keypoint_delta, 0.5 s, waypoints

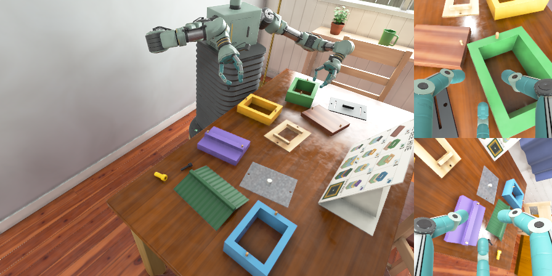R 142 529 956, 34 64 -68, -60 -41 -69, 49, tips 0 -33 146, 28 17 146, -28 17 146. L 673 704 1254, -54 67 -51, -83 -33 45, 61, tips 0 39 147, 33 -19 147, -33 -19 147. Base. Camera 807, 2 68 74, 100 -3 0

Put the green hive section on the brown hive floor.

R500500500503502503498498497t500499500i501500501m499500501 L487560479497498501505501498t500500500i500500500m500500500 B500500500
